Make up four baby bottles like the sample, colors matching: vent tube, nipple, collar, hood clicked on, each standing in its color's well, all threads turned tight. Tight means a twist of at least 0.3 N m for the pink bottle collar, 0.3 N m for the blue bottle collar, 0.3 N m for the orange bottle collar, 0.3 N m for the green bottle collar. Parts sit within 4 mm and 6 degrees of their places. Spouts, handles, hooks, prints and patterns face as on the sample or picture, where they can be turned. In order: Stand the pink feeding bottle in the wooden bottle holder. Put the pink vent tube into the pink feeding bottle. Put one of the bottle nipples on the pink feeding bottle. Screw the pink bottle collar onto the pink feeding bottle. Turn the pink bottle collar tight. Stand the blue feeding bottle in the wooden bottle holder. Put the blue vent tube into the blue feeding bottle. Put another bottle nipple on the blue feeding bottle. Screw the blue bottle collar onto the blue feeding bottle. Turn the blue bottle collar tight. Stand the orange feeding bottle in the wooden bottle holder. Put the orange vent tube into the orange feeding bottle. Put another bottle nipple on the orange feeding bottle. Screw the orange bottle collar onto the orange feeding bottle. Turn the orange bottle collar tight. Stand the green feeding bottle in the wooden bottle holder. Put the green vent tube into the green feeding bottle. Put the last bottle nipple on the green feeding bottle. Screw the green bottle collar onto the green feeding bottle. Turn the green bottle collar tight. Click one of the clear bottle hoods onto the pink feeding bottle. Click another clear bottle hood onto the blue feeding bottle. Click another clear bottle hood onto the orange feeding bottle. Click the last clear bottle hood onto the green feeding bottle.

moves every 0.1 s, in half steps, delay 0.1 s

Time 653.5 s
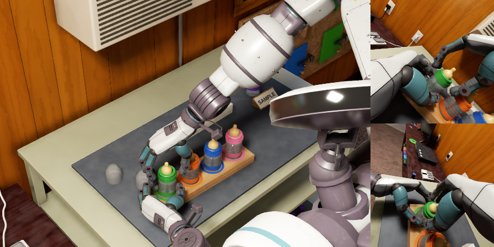C541 R491785532500600499401500484063t521516653i530599654m506599655e597656563 L488798529518523596598500481044t521475653i530411655m506410654e466804368

hold
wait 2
R498502502t500504500i500497500m500496499
R499504504t500505500i500495500m500494499e498502500
Rt500505500i500495500m500495500e498502500
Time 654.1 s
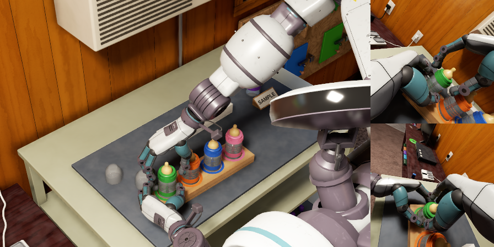C541 R491785532500600499401500484059t521518653i530598654m506597654e597657563 L488798529518523596598500481044t521475653i530411655m506410654e466804368

Rt500504500i500495500m500496500e500502500
Rt500504500i500495500m500496500e500502500
Rt500504500i500495500m500495500e500502500
Rt500499500i500495500m500495500e500500500
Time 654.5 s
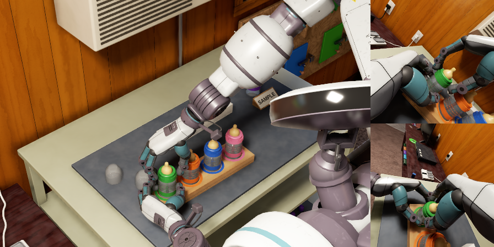C541 R491785532500600499401500484048t522522653i530591655m506591654e597657563 L488798529518523596598500481044t521475653i530411655m506410654e466804368

R500502498500502498500i500501500m500495500e506512507
R500502498500516498500t500501500i500499500m500501500e536562533
R500504500500534500500t501514498i500493499m500498499
R503504504500546502500t502527495i500484497m500494498
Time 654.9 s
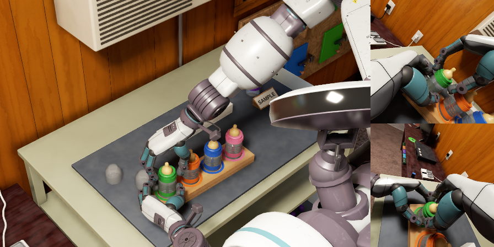C541 R491786532501600499400501491047t521522653i530590655m506589654e603667569 L488798529518522596598500481044t521475653i530411654m506410654e466804368

R500504502500562500500t503534492i499479495m500489497e520578528 Lt505467491i500522494m500512497
R496502501500578500500t503532492i499479494e489560517
R496502501502592500500t503532491i499477494m501488497
R498502502502602500500e426530497
